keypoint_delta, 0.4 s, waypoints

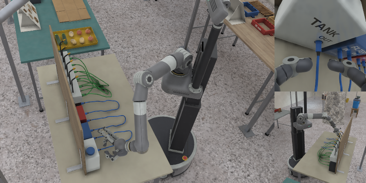R -68 1566 931, -81 55 21, -27 -66 70, 26, tips 0 -26 158, 30 125 157, 0 23 160, -30 125 157. Base. Camera 2454, 7 73 68, 100 -9 0

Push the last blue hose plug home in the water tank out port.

R560385539544541468536560490t500500500i500499501m500500500r500500500 B500500500
